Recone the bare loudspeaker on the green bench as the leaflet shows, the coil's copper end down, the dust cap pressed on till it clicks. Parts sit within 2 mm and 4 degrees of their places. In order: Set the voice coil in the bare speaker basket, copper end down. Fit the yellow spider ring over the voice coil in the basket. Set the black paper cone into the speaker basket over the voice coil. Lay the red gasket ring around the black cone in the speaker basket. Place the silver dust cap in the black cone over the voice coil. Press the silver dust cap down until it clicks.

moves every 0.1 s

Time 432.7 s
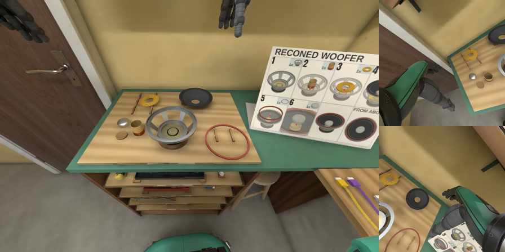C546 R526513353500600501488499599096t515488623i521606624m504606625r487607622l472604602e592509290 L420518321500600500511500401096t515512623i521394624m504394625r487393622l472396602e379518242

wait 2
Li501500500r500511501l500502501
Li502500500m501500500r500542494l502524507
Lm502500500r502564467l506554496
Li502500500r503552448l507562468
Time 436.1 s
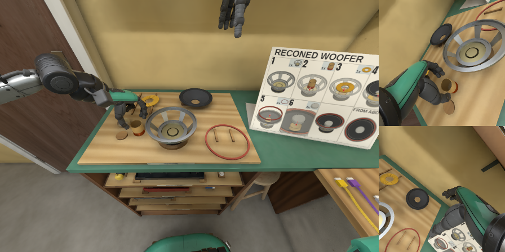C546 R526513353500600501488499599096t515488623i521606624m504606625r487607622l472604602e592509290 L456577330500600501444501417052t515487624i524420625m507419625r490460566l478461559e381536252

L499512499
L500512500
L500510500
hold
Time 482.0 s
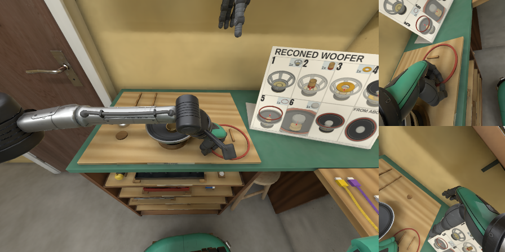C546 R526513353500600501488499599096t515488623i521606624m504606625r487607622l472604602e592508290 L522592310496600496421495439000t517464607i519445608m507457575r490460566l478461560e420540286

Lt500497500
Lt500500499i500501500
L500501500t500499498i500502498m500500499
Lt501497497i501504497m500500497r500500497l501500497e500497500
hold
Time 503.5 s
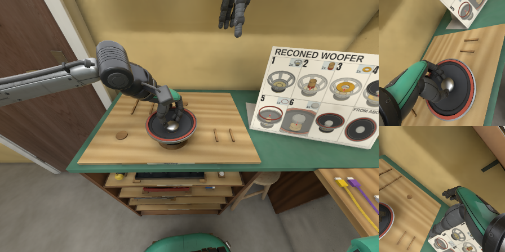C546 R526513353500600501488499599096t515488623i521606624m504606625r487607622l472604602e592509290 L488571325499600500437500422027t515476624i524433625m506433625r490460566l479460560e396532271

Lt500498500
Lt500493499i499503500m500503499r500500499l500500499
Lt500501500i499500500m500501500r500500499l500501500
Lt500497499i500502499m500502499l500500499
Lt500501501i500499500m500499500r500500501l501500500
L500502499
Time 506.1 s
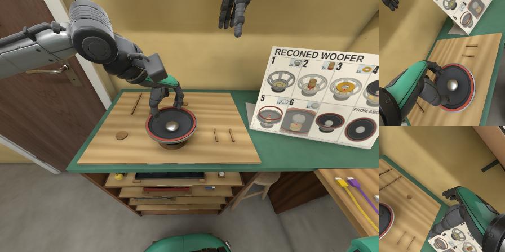C546 R526513353500600501488499599096t515488623i521606624m504606625r487607622l472604602e592508290 L487559322499600500437500422064t515492624i523414625m506413625r490460566l479461559e395527270

L489462470
L489466471
L491475478
L495484487
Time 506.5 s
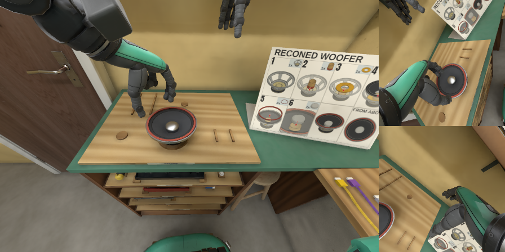C546 R526513353500600501488499599096t515488623i521606624m504606625r487607622l472604602e592509290 L482543310499600501437500422065t515494625i523413625m506413625r490460566l479461559e391522264

L498493494
hold
hold
hold
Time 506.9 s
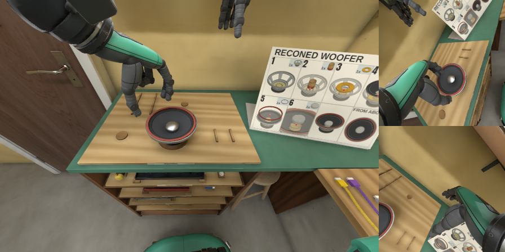C546 R526513353500600501488499599096t515488623i521606624m504606625r487607622l472604602e592509290 L482542308499600500437500422065t515494625i523413625m506413625r490460566l479461559e390521264

hold
hold
hold
hold
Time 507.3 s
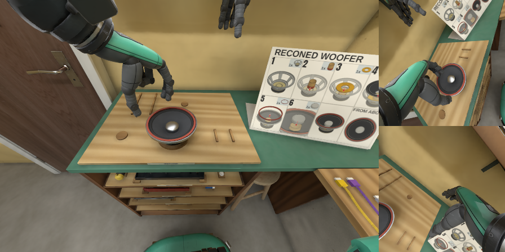C546 R526513353500600501488499599096t515488623i521606624m504606625r487607622l472604602e592509290 L482542308499600500437500422065t515494625i523413625m506413625r490460566l479461559e390521264

hold
hold
hold
hold
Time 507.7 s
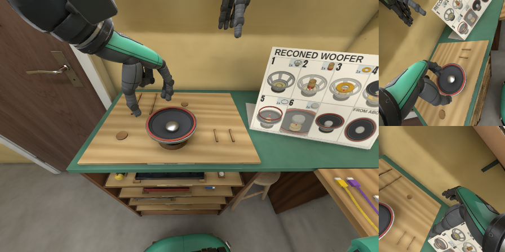C546 R526513353500600501488499599096t515488623i521606624m504606625r487607622l472604602e592509290 L482542308499600500437499422065t515494625i523413625m506413625r490460566l479461559e390521264

done
